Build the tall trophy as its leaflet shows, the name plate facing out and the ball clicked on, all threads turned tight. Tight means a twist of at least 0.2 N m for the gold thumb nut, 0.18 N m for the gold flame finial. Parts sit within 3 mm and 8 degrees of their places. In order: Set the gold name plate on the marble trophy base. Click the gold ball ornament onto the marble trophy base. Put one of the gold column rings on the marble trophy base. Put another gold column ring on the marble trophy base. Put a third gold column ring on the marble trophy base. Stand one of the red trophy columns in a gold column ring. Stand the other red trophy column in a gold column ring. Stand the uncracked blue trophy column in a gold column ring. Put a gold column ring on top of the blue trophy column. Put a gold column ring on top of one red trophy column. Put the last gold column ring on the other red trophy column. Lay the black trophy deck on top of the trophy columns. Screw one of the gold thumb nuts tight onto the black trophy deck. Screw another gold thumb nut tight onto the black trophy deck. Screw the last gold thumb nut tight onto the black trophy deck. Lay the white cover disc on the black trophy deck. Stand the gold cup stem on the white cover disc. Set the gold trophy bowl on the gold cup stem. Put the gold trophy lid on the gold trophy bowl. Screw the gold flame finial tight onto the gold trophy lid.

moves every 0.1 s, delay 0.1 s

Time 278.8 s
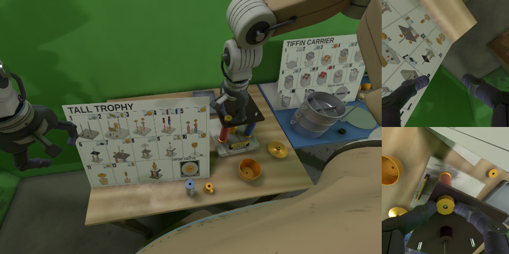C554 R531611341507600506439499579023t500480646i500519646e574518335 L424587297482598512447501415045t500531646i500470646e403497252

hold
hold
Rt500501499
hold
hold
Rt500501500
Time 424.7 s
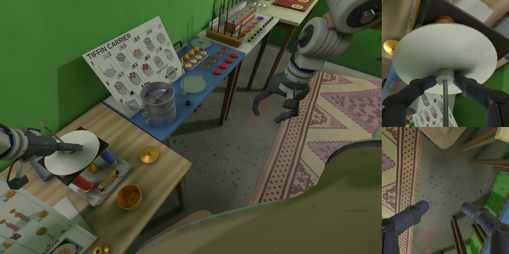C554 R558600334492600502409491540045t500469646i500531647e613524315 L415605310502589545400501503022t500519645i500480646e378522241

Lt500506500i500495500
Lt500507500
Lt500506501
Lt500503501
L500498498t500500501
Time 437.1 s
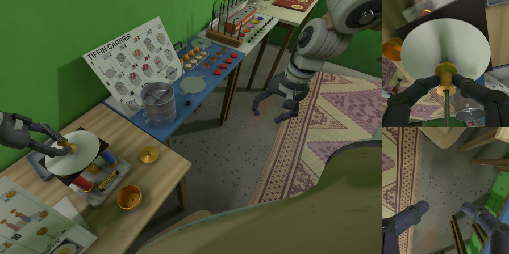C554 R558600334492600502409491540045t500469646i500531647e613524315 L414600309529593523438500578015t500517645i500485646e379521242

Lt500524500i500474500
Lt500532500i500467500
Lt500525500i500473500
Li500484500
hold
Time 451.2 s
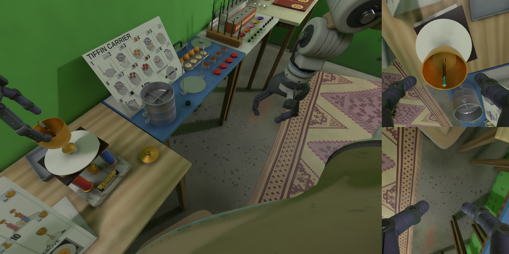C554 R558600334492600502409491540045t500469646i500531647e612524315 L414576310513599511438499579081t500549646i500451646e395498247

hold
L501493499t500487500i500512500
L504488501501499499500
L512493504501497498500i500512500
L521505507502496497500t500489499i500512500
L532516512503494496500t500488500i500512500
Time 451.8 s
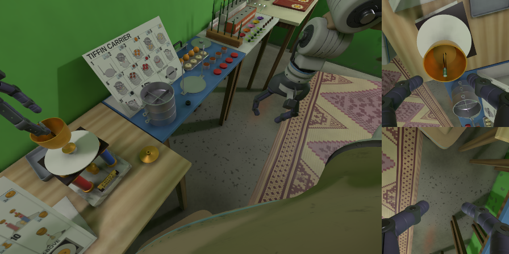C554 R558600334492600502409491540045t500469646i500531647e613524315 L418574311514598512436500577057t500537646i500463647e397498248

L541524516505492495500t500489500i500512500
L545527518506491495500t500494499i500510498e507520518
L545527517506490494500t500497500i500504500
L545528517506490494500t500492498i500510497
L542532516507490495500t500484495i500520493
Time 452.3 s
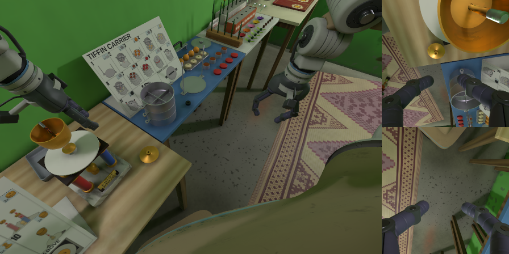C554 R558600334492600502409491540045t500469646i500531647e612524315 L440587321520595523425500566031t500524646i500477646e401510258

L535538513507491495500t500501500i500499501
L527545510507491495500
L519551506508490495500t500510503
L513554503508490495500e501541507
L509557501508490496500e501544504
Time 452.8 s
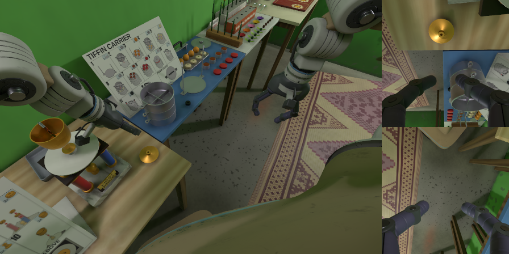C554 R558600334492600502409491540045t500469646i500531647e612524315 L455608327522591535416500554028t500523645i500479646e404525264

L505555500508491496500
L502551499507492497500
L499543498506493498500
L499531498505494498500
L499521498504496499500
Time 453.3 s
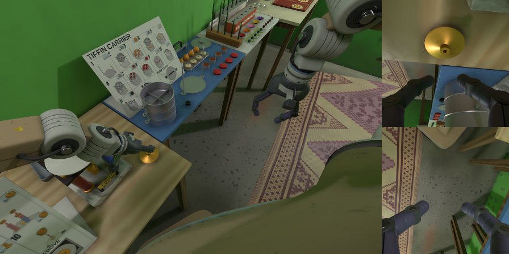C554 R558600334492600502409491540045t500469646i500531647e612524315 L458635328522585548409500541030t500524646i500477647e405547264

L499510498
L499503498501499500500
hold
hold
L499510498
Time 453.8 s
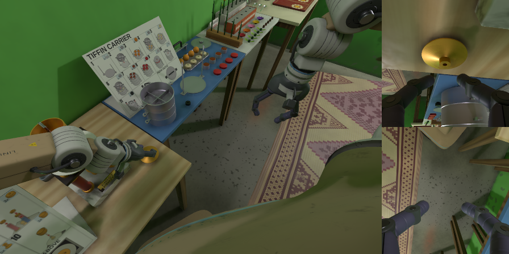C554 R558600334491600502409491540045t500469646i500531647e612524315 L458641328521583552407500537030t500524646i500477647e405552263

L499520499
L500518499
L499510499
Le504501502
L500500498
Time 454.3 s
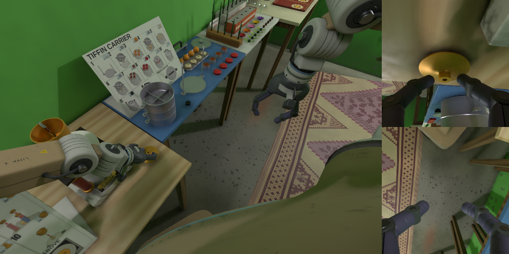C554 R558600334492600502409491540045t500469646i500531647e612524315 L458648329521583552407500537030t500524646i500477646e407557263

hold
hold
Lt500495500i500504500
hold
Li500505500
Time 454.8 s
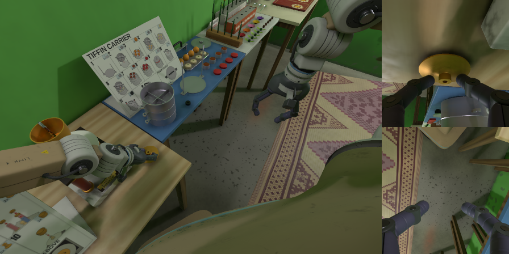C554 R558600334492600502409491540045t500469646i500531647e612524315 L458648328521583552407500537025t500521646i500479646e407557263

Lt500495500i500505500
Lt500495500i500505500
L499500499i500505500
Li500504499
Lt500494498i500509497
Lt500491496i500514494
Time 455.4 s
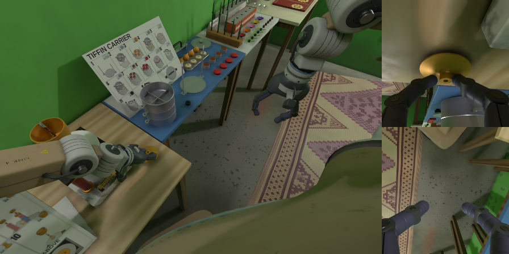C554 R558600334492600502409491540045t500469646i500531647e612524315 L458648329521583552407500537017t500517646i500483646e407556263

Li500513495
L499499498t500492497
L496491496
L491480495t500494498i500509498
L487466494t500497499i500505499
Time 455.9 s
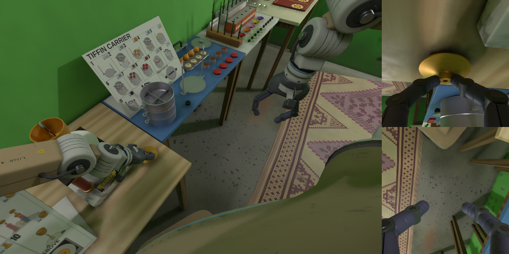C554 R558600334492600502409491540045t500469646i500531647e612524315 L456645327520583552407500537013t500515645i500486645e404554263

L486455493i500504499
L491449494500501500500t500496498i500505498e484463497
L496446497t500495498i500507498e492461499
L498445499t500494498i500508497e494460499
L497445498t500493498i500510497
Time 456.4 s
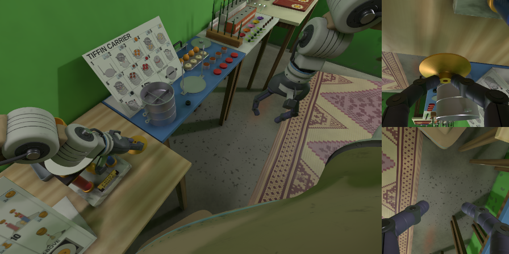C554 R558600334492600502409491540045t500469646i500531647e612524315 L452619326521583553407500537013t500515645i500485646e396535261

L496444497t500492497i500511496
L494444496
L491446495t500491497i500511496
L488447493
L482450491e490468480
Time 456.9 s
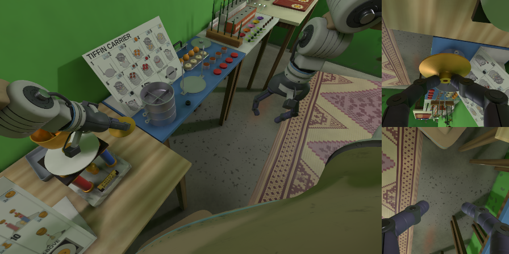C554 R558600334492600502409491540045t500469646i500531647e612524315 L448591324521583553407500537012t500515646i500486646e392517254

L476454488e487471476
L468460484
L462466481
L460469481t500493497i500510496
L459470480
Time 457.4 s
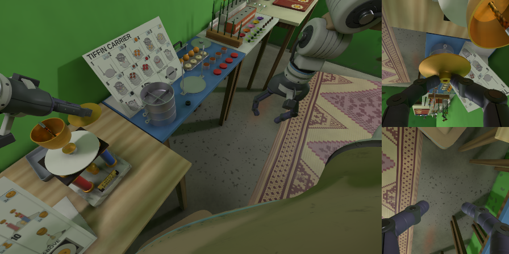C554 R558600334492600502409491540045t500469646i500531647e612524315 L431571316521583553407500537012t500515646i500486646e381506238

L459473480
L462478481
L473488487e492498479
L485498492
L493503496i500509497
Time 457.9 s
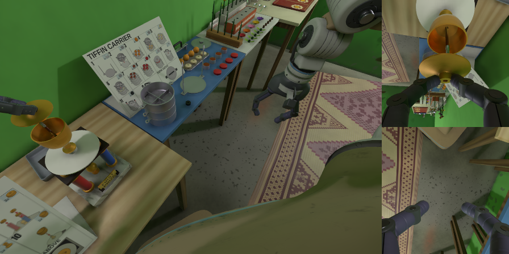C554 R558600334492600502409491540045t500469646i500531647e613524315 L415563309521583552407500537012t500515646i500486646e375505225

L498503497t500496498i500505498
L499501498t500497499i500504499
hold
hold
hold
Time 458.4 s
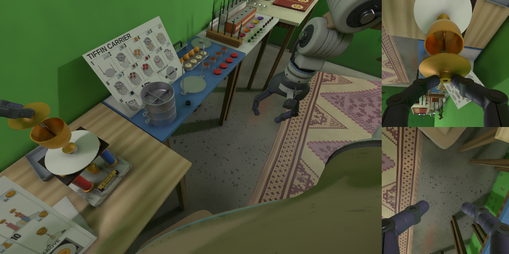C554 R558600334492600502409491540045t500469646i500531647e613524315 L414564309521583552407500537013t500515646i500485646e374506223

L500505499501500499500
L501510499502500498500
L500509499
L499505498
L500504498501500500500
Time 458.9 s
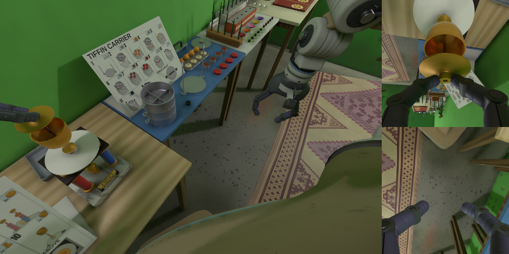C554 R558600334492600502409491540045t500469646i500531647e613524315 L414568309522582553407501537013t500515646i500485646e373509223

L501503498
L500503499
L499502499
L500501498
L500500498
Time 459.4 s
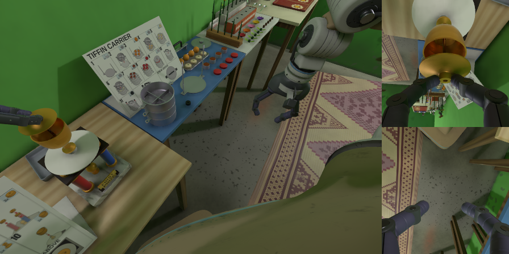C554 R558600334492600502409491540045t500469646i500531647e613524315 L414570309522581554407501537013t500515646i500485646e372510223

hold
hold
L500510498
L500521498
L500519499
L500511499
